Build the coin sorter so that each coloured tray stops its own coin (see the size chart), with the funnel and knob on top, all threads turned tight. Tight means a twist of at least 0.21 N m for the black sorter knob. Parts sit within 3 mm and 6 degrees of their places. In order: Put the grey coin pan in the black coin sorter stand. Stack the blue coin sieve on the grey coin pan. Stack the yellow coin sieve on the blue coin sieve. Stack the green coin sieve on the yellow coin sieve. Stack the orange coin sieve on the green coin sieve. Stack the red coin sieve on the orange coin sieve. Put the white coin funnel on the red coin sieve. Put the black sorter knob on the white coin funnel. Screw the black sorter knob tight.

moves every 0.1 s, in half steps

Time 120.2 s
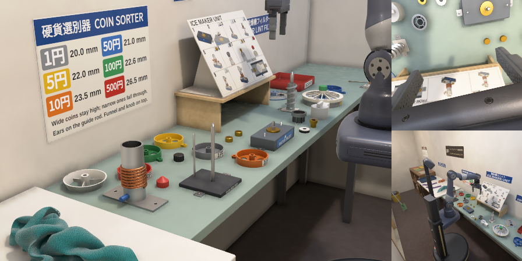C520 R568566666501600500458500409110e625487607

R500502500500500500460
R501492498500500500460
R499480497500500500460
R487490481500498500460
R467518457499494497460
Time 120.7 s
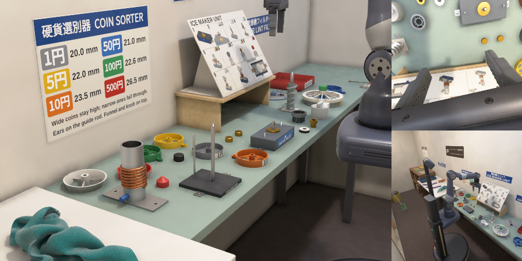C520 R567563664501600500458500409082e625487606

R457546441498486495460
R453562439495476491460
R453570439495468487464
R455570440496464485500
R457568441498464486500
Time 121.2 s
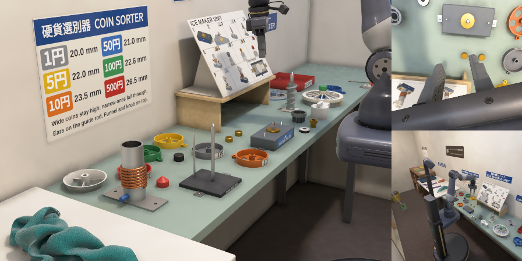C520 R553581646513599498485500401033e615490608

R457568441498464486500
R457568441499464487500
R456568443499464487500
R457568441500464485500
R457568441502464486500
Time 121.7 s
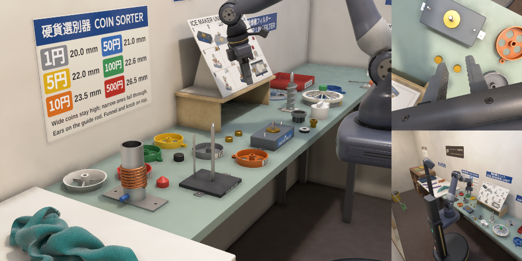C520 R540599630527596505519500402028e595497607

R457566441504464486500
R456566443504464486500
R458568443506464487500
R458568442508464488500
R457568441508464488500
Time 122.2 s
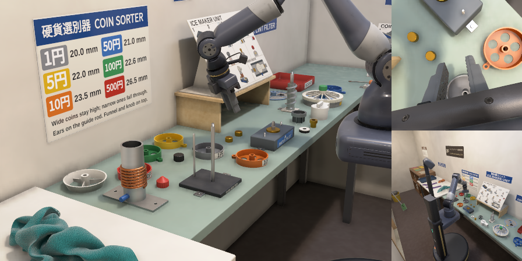C520 R528618614535591522552500415028e576511599

R457568441507466490500
R459568444506470492500
R463568450505478494500
R473560462503488497500
R485542480
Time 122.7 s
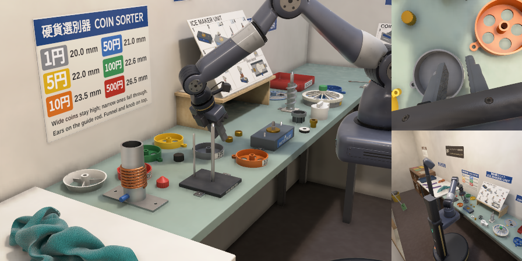C520 R517635601536587534569500427028e561528587

R494524493499498502500
R501510498
hold
hold
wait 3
R503502503
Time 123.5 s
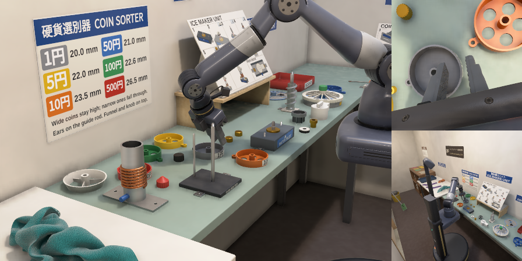C520 R517637600535587533569500428028e560530587

hold
R504500502
hold
hold
R504512502
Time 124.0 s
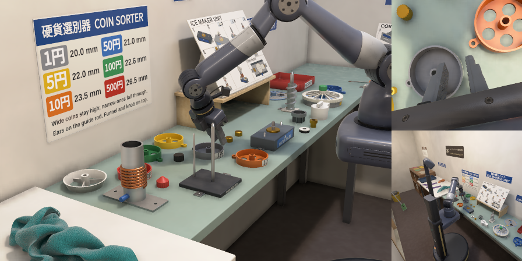C520 R517637600535587533569500428028e560530587

R505524502
R504536500
R504542500
R502538501
R502526501
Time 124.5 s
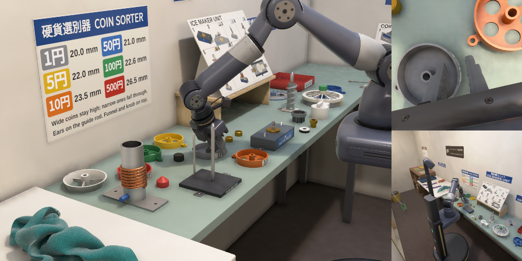C520 R518646600535587533569500428028e557536586

R502514501500500500500
hold
hold
hold
R502500501500500500472
hold
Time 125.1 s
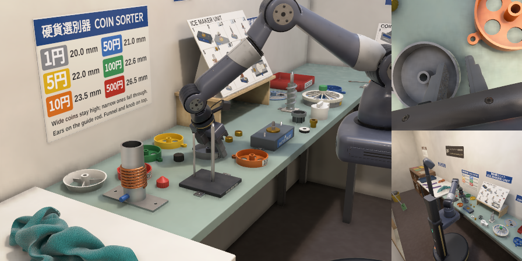C520 R518648600536587534569500428023e557537586

hold
hold
hold
hold
hold
hold
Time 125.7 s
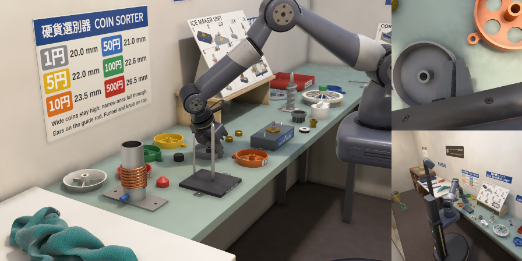C520 R518648600536587534569500428003e557537586

R502486501
R503468499
R503444488502498501500
R504422476
R507414461503496503500
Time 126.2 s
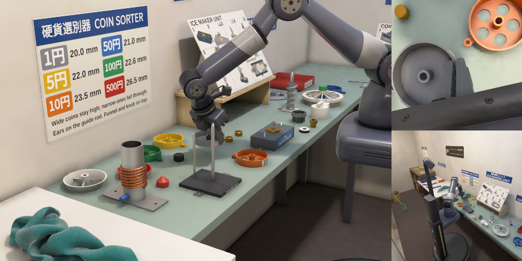C520 R518633596535587535570501429003e561529585

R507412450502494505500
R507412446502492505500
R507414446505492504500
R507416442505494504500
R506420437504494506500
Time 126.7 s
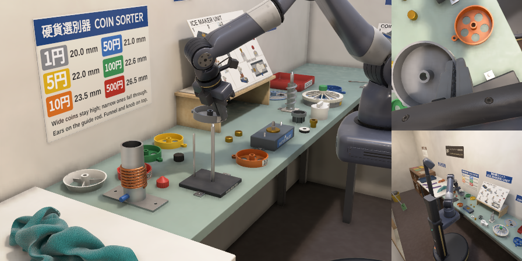C520 R519609580527587540575507434003e572516577

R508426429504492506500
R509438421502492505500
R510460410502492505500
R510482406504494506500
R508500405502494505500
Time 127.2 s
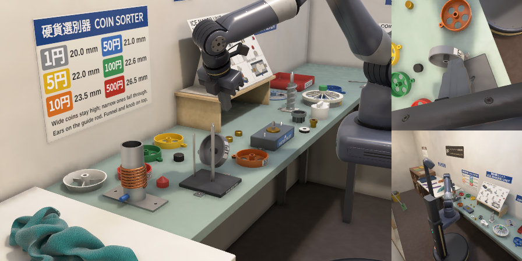C520 R520597556519587545579514440000e579513566

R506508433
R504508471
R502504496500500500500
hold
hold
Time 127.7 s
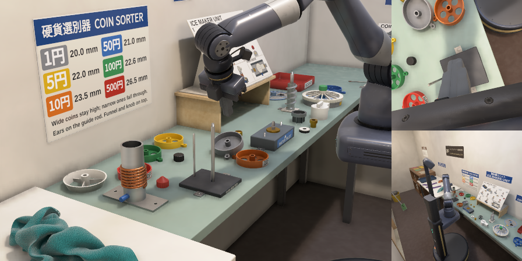C520 R521598550518587545579514441000e579515561

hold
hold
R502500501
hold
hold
